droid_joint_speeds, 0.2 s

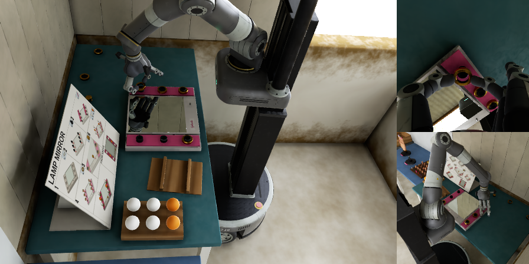R joints -46 46 -52 121 27 49 81, 482 -23 903, -11 -16 -98, -56 -80 20, 32, tips 0 -29 158, 30 101 174, 0 27 160, -30 108 170. Torso joints 812. Base. Camera 332 1178 1923, -8 -68 -73, -99 0 11

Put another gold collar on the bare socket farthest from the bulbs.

[0.03, 0.08, 0.03, -0.06, -0.02, 0.05, 0.01, 0.89, 0.000, 0.000, 0.000, 0.000, 0.000, 0.000, 0.000, 0.000, 0.000, 0.000, 0.000, 0.000, 0.000, 0.000, 0.000, 0.00]
